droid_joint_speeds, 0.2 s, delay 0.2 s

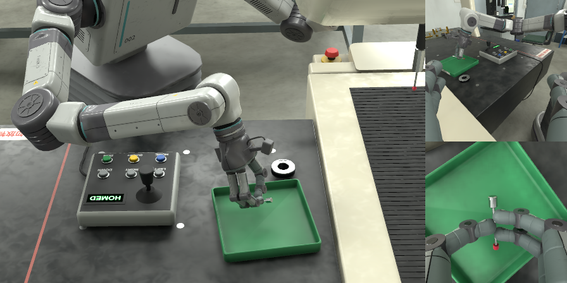R joints 92 44 -55 83 -121 83 -80, 791 -258 52, 45 1 -89, 31 -94 15, 0, tips 0 -9 130, 12 5 131, -12 5 131. L joints 50 36 3 101 -61 92 -146, 563 210 246, -2 -99 -16, -100 3 -7, 126, tips 0 75 145, 12 -74 147, -12 -74 147. Torso joints 70. Camera 1499 -1018 965, -60 54 -59, 69 72 -4

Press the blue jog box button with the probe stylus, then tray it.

[0.18, -0.40, -0.10, -0.82, 0.12, 0.39, -0.30, 1.00, 0.000, -0.010, 0.005, 0.000, 0.005, 0.000, 0.000, 0.005, 0.005, 0.00, 0.00, 0.00, 0.00, 0.00, 0.00, 0.00, 0.00, 0.000, 0.000, 0.000, 0.000, 0.000, 0.000, 0.000, 0.000, 0.000, 0.000]
